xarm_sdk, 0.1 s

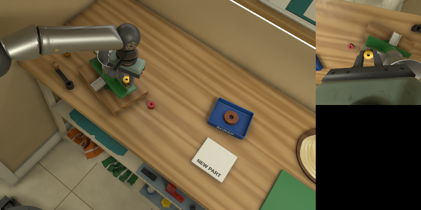R 694 -95 145, 0 0 -100, -24 97 0, 27. Base. Camera 225 -476 1052, 44 23 -87, 60 -79 10
arm.set_servo_cartesian([693.6, -94.6, 145.0, -179.9, -0.1, -166.2])
arm.set_gripper_position(205)
base.move(0.0, 0.0, 0.0)

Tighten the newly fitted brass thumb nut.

arm.set_servo_cartesian([693.5, -94.5, 145.1, -179.9, -0.1, -168.5])
arm.set_gripper_position(1)
